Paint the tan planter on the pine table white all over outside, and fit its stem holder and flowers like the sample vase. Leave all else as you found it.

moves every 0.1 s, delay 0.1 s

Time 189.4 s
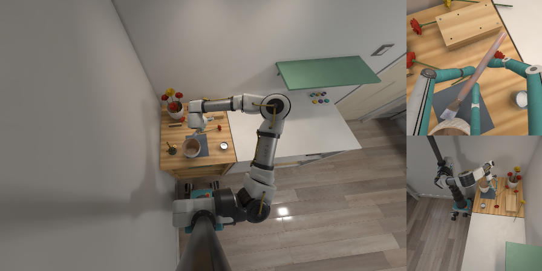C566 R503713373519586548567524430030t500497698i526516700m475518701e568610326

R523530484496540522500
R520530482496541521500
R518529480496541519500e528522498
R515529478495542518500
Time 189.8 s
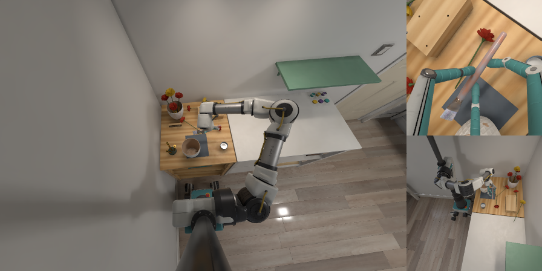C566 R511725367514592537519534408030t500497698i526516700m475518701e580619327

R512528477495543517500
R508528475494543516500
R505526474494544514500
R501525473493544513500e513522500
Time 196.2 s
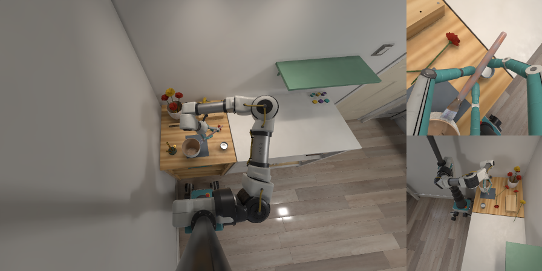C566 R515711354551582525544500410030t500497698i526516700m475518701e560618332

R501520500498500504500
R502527500498500505500
R502530500498500505500
R500532499498500505500
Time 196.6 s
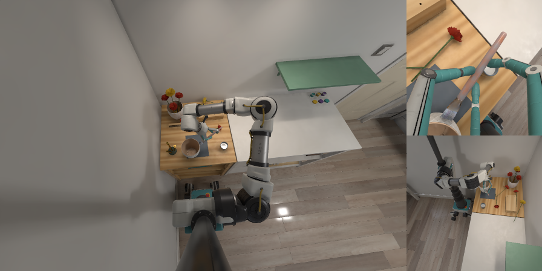C566 R515718354548584523544499410030t500497698i526516700m475518701e561621333

R499531499498500505500
R498525498498500505500
R498516498
R498498498500500500500
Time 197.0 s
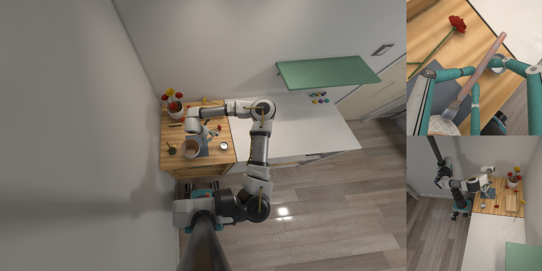C566 R515729353543588521544500410030t500497698i526516700m475518701e563628334

R497481498501500497500
R496469498502500495500
R495464497503500495500
R494463496503500494500e487478494
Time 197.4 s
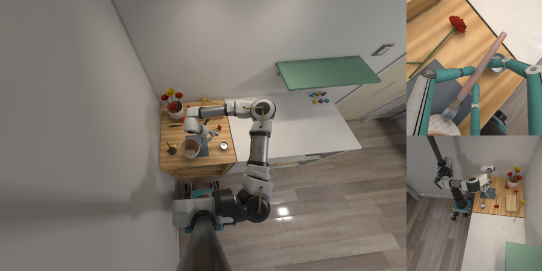C566 R514726353545587521544499410030t500497698i526516700m475518701e562626334

R493462496503500494500e486476493
R492461496503500493500
R492461496503500494500
R495464497503500494500e487474489
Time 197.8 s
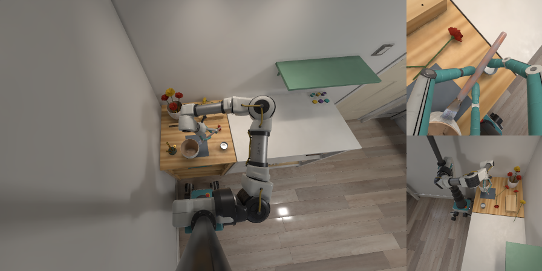C566 R513713353551583524544500410030t500497698i526516700m475518701e557618332

R499468499502500495500e489471486
R502479500e494478489
R501488499e497489494
R500497499500500499500
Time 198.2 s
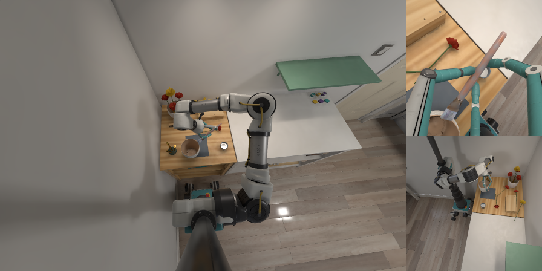C565 R512701353555579527544499410030t500497698i526516700m475518701e553609328

hold
R499499499
R497499502500498500500
R485503516495487503500
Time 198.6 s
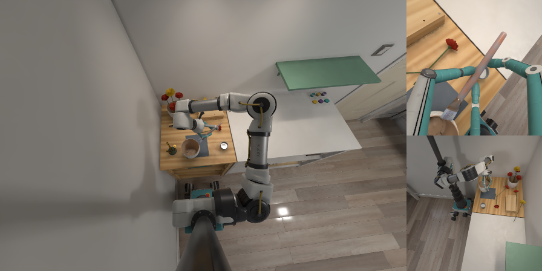C566 R513701353556578527544499410030t500497698i526516700m475518701e553608327

R470508532491473506500
R457511542488462508500
R451511543489457509500
R447508537491455508500
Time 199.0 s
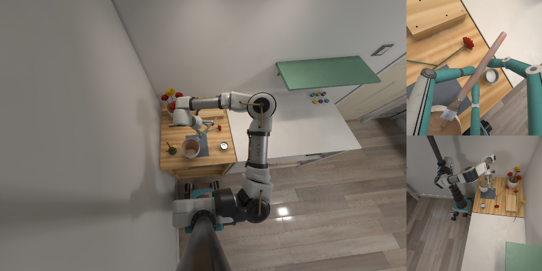C566 R504704362544584532565494424030t500497698i526516700m475518701e554611329

R443506531494454507500e504516507
R440504524497454506500e501514506
R437502517500453506500e500514506
R436500509503453506500
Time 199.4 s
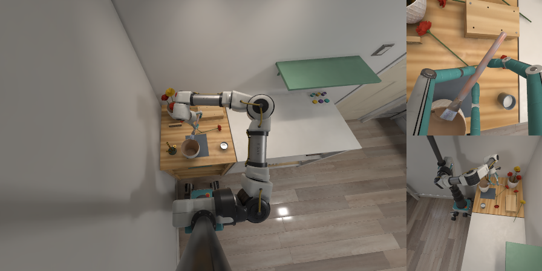C566 R483707374518590540595496468030t500497698i526516700m475518701e555617332

R436499501505453505500
R438500492508454504500
R442503485510456504500
R456509479510462504500
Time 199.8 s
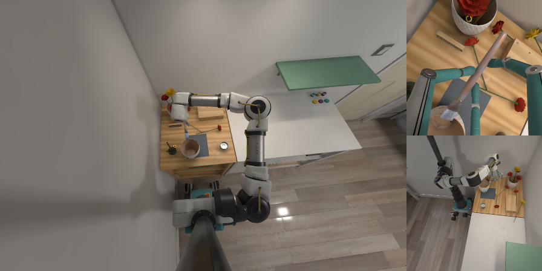C566 R460707377488588546597501523030t500497698i526516700m475518701e554622334

R472513476509471503500
R487511481506483502500
hold
hold
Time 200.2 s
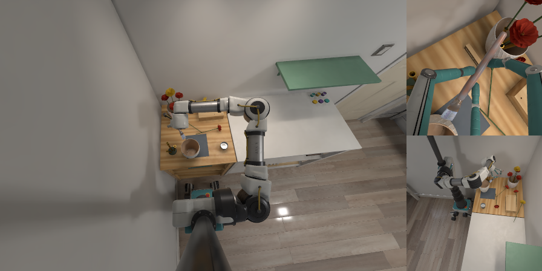C566 R447711370468583546582500557030t500497698i526516700m475518701e555625335

hold
hold
hold
hold
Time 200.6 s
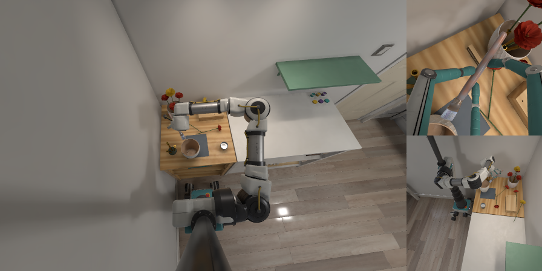C566 R446711369467582546581500559030t500497698i526516700m475518701e556626335

R502499494
R505500490
R505501490e504496498
R503505494499500499500
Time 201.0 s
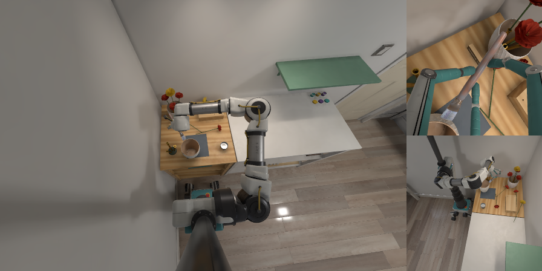C566 R447711368467582546581500559030t500497698i526516700m475518701e556626335

R499513499498500498500
R498521501497500497500
R497527501496500497500
R498530500496500497500
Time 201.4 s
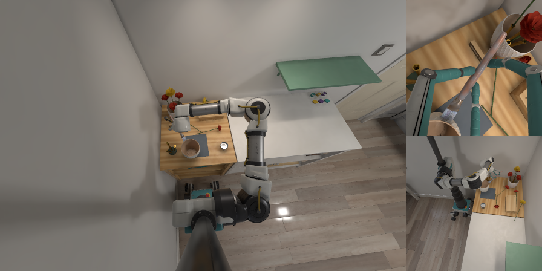C566 R448715367468583545581500559030t500497698i526516700m475518701e555626335

R499531500495500497500
R500532498495500497500
R500526498496500497500
R500516497
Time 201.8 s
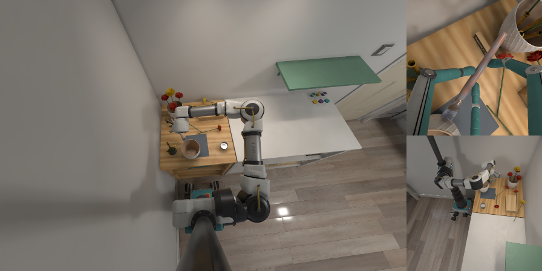C566 R448726367471587540581500559030t500497698i526516700m475518701e553633337

R500498498501500500500
R500481498503500502500
R501469497504500503500
R502464495505500503500e511480494
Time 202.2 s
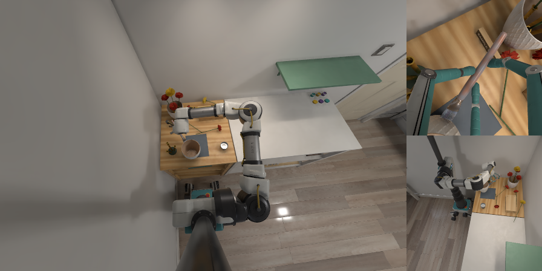C566 R448728366472587539581500559030t500497698i526516700m475518701e552634337

R502463494505500503500e511478493
R503462493505500503500e513477492
R503461493505500504500e515480492
R503461493505500504500e515480491
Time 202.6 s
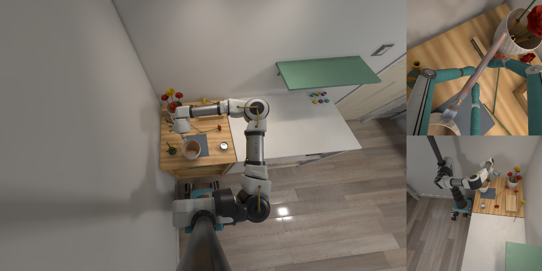C566 R449716366468584544581500559030t500497698i526516700m475518701e556626335

R501464495505500503500
R499469499505500503500
R497479501
hold
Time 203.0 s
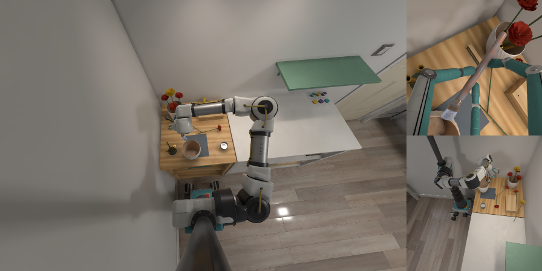C565 R450703365465579549581500559030t500497698i526516700m475518701e560620332

hold
R499499499
hold
hold
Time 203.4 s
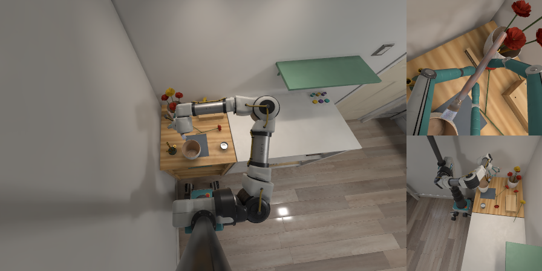C566 R449701365464578550581500559030t500497698i526516700m475518701e561619332

hold
R516503500494510505500
R533507502487521510500
R546511503482530514500
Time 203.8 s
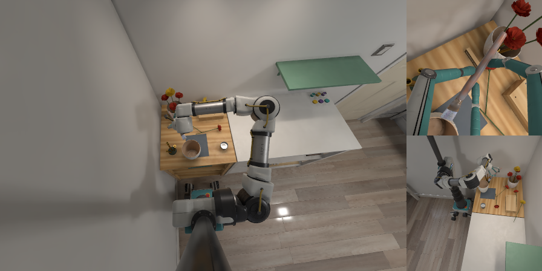C566 R450701365464579550582501557030t500497698i526516700m475518701e562619332

R549513502480533515500e545519495
R546515501480535515500e542516493
R544516499480536514500
R541518498480537513500
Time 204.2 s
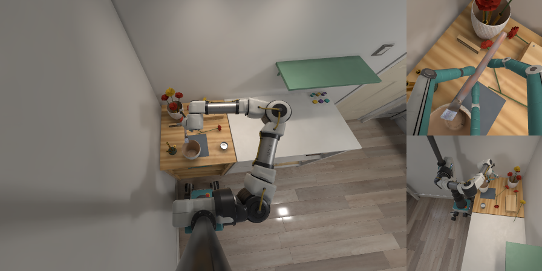C566 R467706366468583545594526520030t500497698i526516700m475518701e576625330

R540518496481538512500
R538519494482538511500
R536520492482539511500
R534521491482539510500e525514491
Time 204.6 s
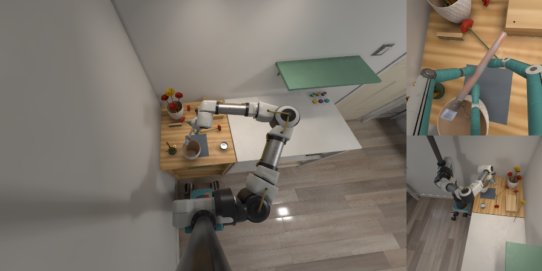C566 R481713365473588538587539471030t500497698i526516700m475518701e587631328

R532521490483539510500
R529521488484540509500
R528521486484540508500
R526522485485541507500
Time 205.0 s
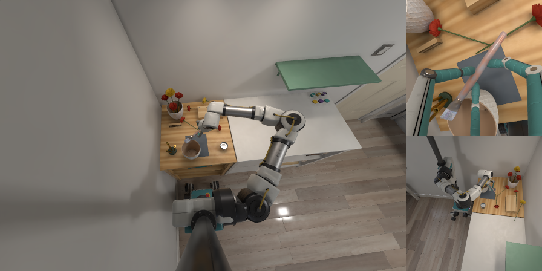C566 R493720361478592531558538428030t500497698i526516700m475518701e595636325

R523521484485541506500
R520522483486541505500e512512495
R518521483487541505500e508509496
R516521483487542504500e507509497
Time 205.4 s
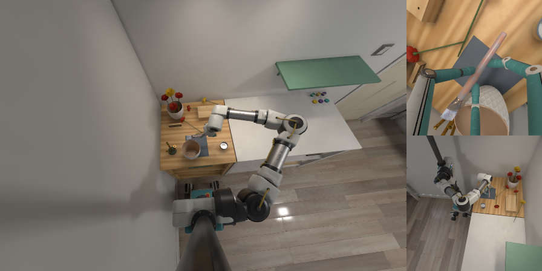C566 R502729356483596523513526404030t500497698i526516700m475518701e599641323

R514521483488542503500e504510499
R512521483488543502500e504511500
R510521484489543502500e500512501
R508521485489543501500e499511502
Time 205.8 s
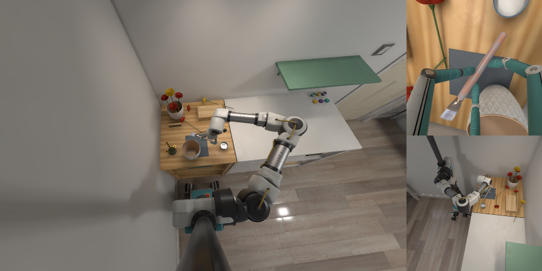C566 R508736349489598516464511408030t500497698i526516700m475518701e600643323

R507523485490543500500
R506524487491543499500
R505526488491543498500
R504528491492542498500
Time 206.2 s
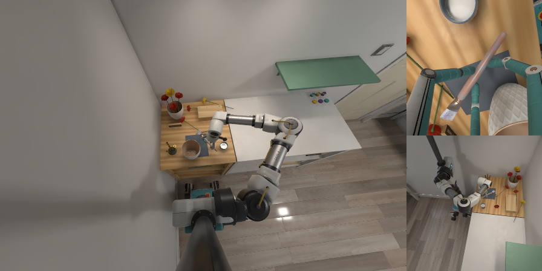C566 R511745345495600508422501437030t500497698i526516700m475518701e599648324

R503530492493540497500
R501529495495530497500e494517505
R500527497497520498500e495513504
R499522498
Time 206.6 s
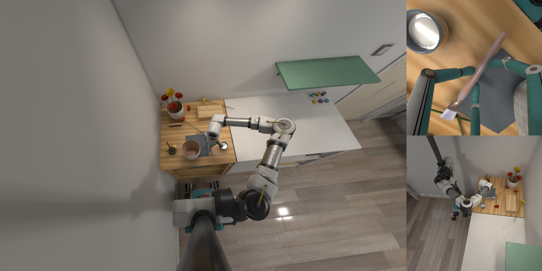C566 R513755341500600500402500479030t500497698i526516700m475518701e596654327

R499516499500504500500
R499508499
hold
hold
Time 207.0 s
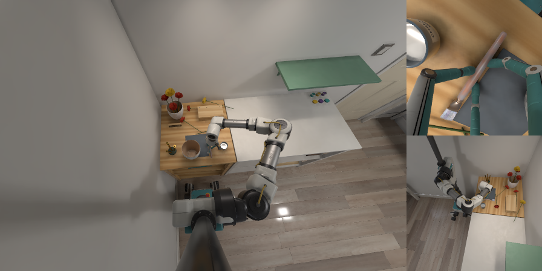C566 R513762341500600499401500487030t500497698i526516700m475518701e594657327

hold
Rt500501499i500499500m500498499
Rt500499500i500500501m500500501
Ri501500500m499500500
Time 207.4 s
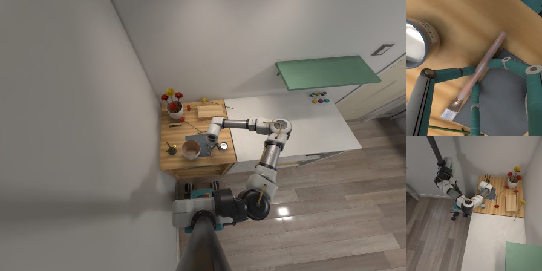C566 R513762341500600499401500487031t500496699i526516700m475518701e595657327

Rt500500499i502500500m498501500
R499497499t500499500i503501500m497501500
R499494499t500498500i503501500m496501500
R498483499t500486500i508503499m492503499
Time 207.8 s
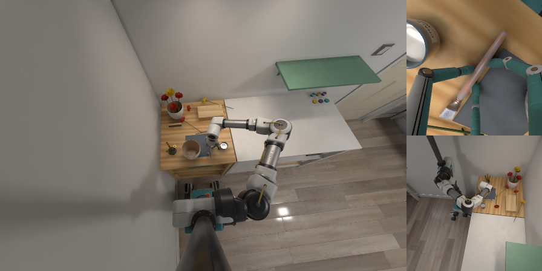C566 R513762341500600499401500487035t500493699i527518700m474519701e595657327

R496469498t500477501i510504500m491503499
R489450498500498500500t500480501i506503500m495501499
R482435498500497500500i501500500m500498499e495467501
R473426497500496500500i498498500m503497500
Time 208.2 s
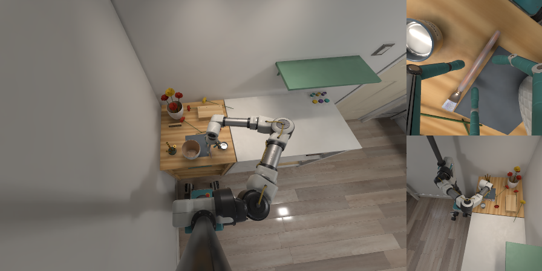C566 R512753341500600499401500487062t500471700i537521700m465521700e595653327

R466424496500495499500i497498500m504497500
R455430495500495499500i496498500m504497500
R445440495500494500500i496498500m504498500
R432455495500494500500i496498500m504498500
